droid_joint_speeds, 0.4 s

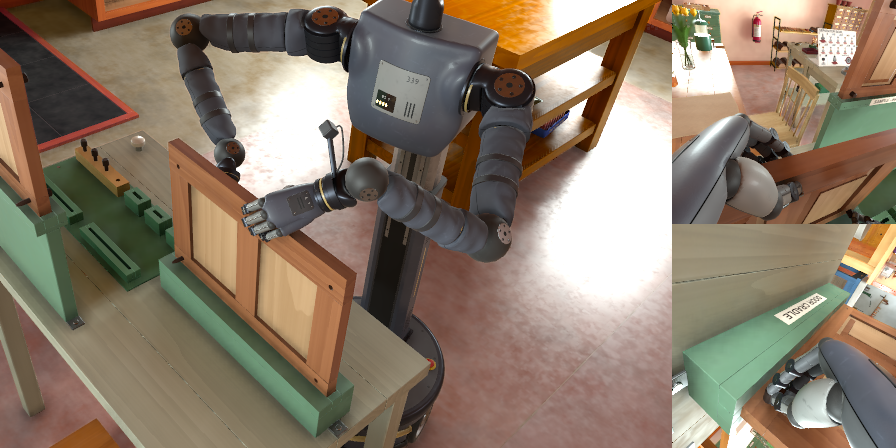R joints 72 68 -119 119 -31 -30 17, 501 -254 117, 90 -21 -38, 9 95 -31, 0, tips 17 46 123, 26 54 126, 5 50 125, -10 41 61, -21 40 55. L joints 62 19 -41 90 69 -67 45, 594 -39 380, -19 -68 -70, -94 33 -6, 19, tips 17 -31 124, 23 -65 126, 4 -64 124, -13 -62 121, -26 -60 109. Torso joints 836. Base. Camera 1399 510 1194, -69 -33 -65, -51 86 10

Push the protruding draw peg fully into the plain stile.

[-0.02, -0.03, -0.08, 0.05, -0.11, -0.14, 0.07, 1.00, 0.000, -0.001, 0.000, 0.000, 0.000, 0.000, 0.000, 0.000, 0.000, 0.000, 0.000, 0.000, 0.000, 0.000, 0.000, -0.01, 0.02, 0.01, 0.06, -0.01, -0.01, 0.03, 0.96, 0.000, 0.000, 0.000, 0.000, 0.000, 0.000, 0.000, 0.000, 0.000, 0.000, 0.000, 0.000, 0.000, 0.000, 0.000, -0.001, 0.001, 0.000, 0.003]
